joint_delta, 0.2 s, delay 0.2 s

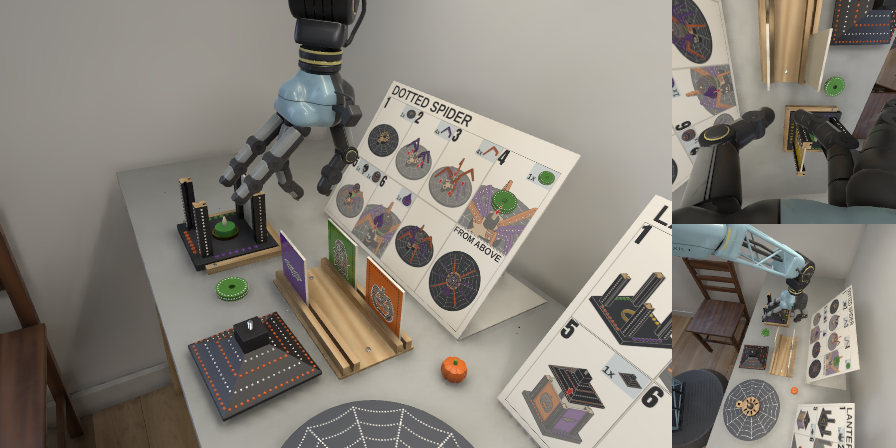R joints 15 55 33 85 -31 53 -129, 809 88 163, -6 3 -100, -91 40 6, 25, tips 0 -25 176, 30 125 157, 0 23 178, -30 124 157. Torso joints 599. Base. Camera 316 -330 479, 69 51 -52, 61 -79 3

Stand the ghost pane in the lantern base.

R544513486515484472463499t500500500i500500500m500500500r500501500 B500500500
